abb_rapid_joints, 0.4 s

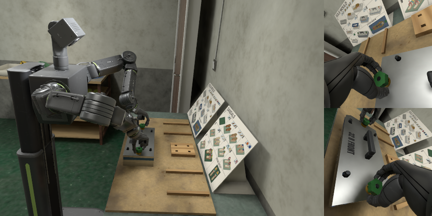R joints 106 42 -131 126 47 -31 55, 424 -77 97, 0 -1 -100, 60 80 -1, 38, tips 12 14 104, 20 64 105, 5 65 105, -8 34 55, -18 32 50. L joints 109 40 -136 133 47 -81 138, 425 199 98, 1 -1 -100, -82 -58 0, 39, tips 13 -14 105, 20 -65 106, 5 -64 105, -9 -34 55, -18 -33 50. Torso joints 742. Base. Camera 486 -1098 714, 4 93 -36, 100 -2 6
T_ROB_R: MoveAbsJ [106.1,41.7,-131.0,125.7,47.0,-30.9,54.9], vmax, fine, tool0;
T_ROB_R: g_MoveTo 38.4;
T_ROB_R: Set_thumb [12.5,13.5,104.4];
T_ROB_R: Set_index [20.3,64.4,105.3];
T_ROB_R: Set_middle [5.0,64.7,105.4];
T_ROB_R: Set_ring [-7.9,34.0,55.4];
T_ROB_R: Set_little [-17.9,32.5,49.7];
T_ROB_L: MoveAbsJ [109.3,40.3,-136.3,133.3,47.3,-80.9,138.0], vmax, fine, tool0;
T_ROB_L: g_MoveTo 38.8;
T_ROB_L: Set_thumb [12.5,-13.6,104.6];
T_ROB_L: Set_index [19.6,-65.5,105.6];
T_ROB_L: Set_middle [4.9,-64.4,105.4];
T_ROB_L: Set_ring [-8.6,-34.3,54.8];
T_ROB_L: Set_little [-18.2,-32.8,49.9];
Set_torso [741.9];
Set_base [0.0,0.0,0.0];

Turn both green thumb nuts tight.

T_ROB_R: MoveAbsJ [107.3,41.7,-132.5,124.6,50.7,-26.7,48.8], vmax, fine, tool0;
T_ROB_R: g_MoveTo 24.8;
T_ROB_R: Set_thumb [12.5,20.6,104.4];
T_ROB_R: Set_index [19.8,58.7,105.4];
T_ROB_R: Set_middle [5.0,57.9,105.4];
T_ROB_R: Set_ring [-8.0,33.8,54.8];
T_ROB_R: Set_little [-17.8,32.4,49.2];
T_ROB_L: MoveAbsJ [109.8,38.9,-136.7,133.0,48.9,-81.6,140.2], vmax, fine, tool0;
T_ROB_L: g_MoveTo 14.7;
T_ROB_L: Set_thumb [12.5,-18.6,104.5];
T_ROB_L: Set_index [19.6,-57.3,105.8];
T_ROB_L: Set_middle [4.9,-57.6,105.4];
T_ROB_L: Set_ring [-8.7,-34.3,54.5];
T_ROB_L: Set_little [-18.0,-32.9,50.1];
Set_base [-0.2,0.0,0.0];
